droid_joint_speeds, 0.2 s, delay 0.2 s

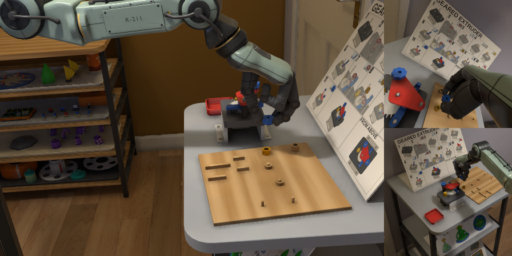R joints 25 0 95 1 -58 -1, 545 -192 94, 0 0 -100, 91 -41 0, 16, tips 19 37 148, 31 71 150, 8 73 150, -13 52 68. Torso joints 825. Camera 193 -927 483, 22 86 -45, 96 -28 -7

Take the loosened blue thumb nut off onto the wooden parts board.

[-0.04, 0.19, -0.41, -0.53, 0.12, 0.88, 0.99, 0.000, 0.000, 0.000, 0.000, 0.000, 0.000, 0.000, 0.000, 0.000, 0.000, 0.000, 0.000, 0.000]
